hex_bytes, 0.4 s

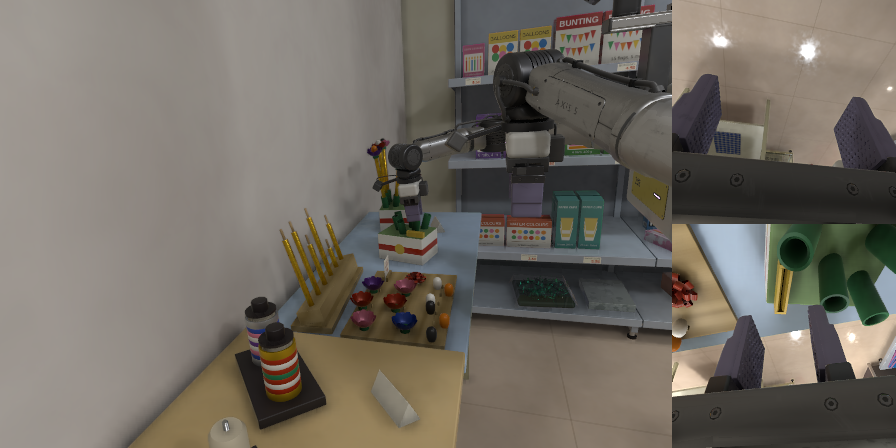R 197 367 1187, 12 99 4, 31 -8 95, 39. L 268 184 621, 0 100 0, 34 0 94, 94. Base. Camera 525, -3 30 95, 100 9 0

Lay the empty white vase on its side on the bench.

8447ED77A68166831304E800800800800800800000800800800
